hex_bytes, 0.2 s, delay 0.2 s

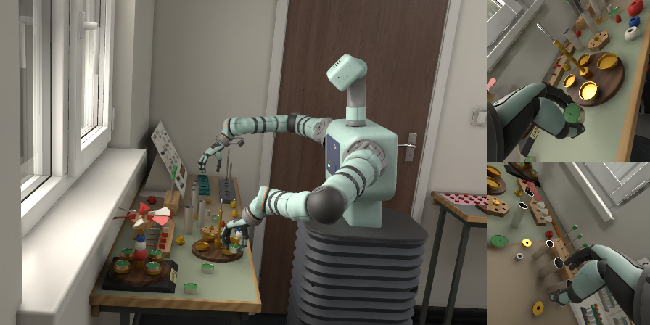R -88 526 2017, 0 100 1, -88 1 -48, 51, tips 13 8 105, 20 71 106, 6 71 105. L 28 622 1465, 0 100 0, 90 0 -43, 32, tips 13 -16 105, 20 -60 106, 5 -60 105. Base. Camera 689, 2 23 97, 100 -9 0

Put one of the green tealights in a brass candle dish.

7FD7FD8018008008005CF8008008008008008008008008008AB76285D800800800CAD800800800800800800800800800800800800
